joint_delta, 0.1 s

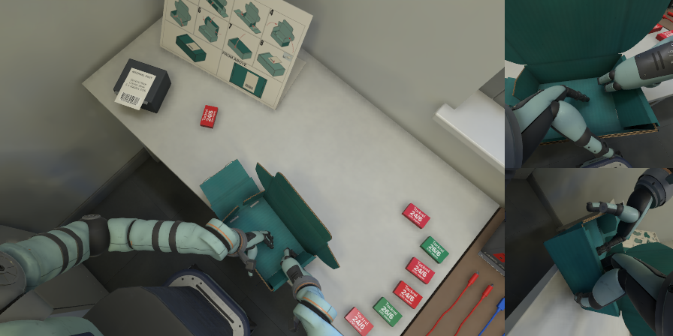R joints 46 48 -74 100 52 -36 -7, 440 -108 22, 37 -8 -92, 15 99 -3, 28, tips 13 21 104, 17 60 105, 3 62 105. L joints 23 13 -43 99 46 -87 102, 385 -29 38, -26 -55 -79, -91 -14 40, 81, tips 13 10 103, 18 -87 105, 10 -100 102. Torso joints 310. Base. Camera 320 -52 1058, 22 19 -96, 68 -73 1

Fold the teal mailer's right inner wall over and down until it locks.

R501510493497511540472481t501508498i500494499m500496499 L503498502484514503493500t500501500i500499499m491497500 B500500500
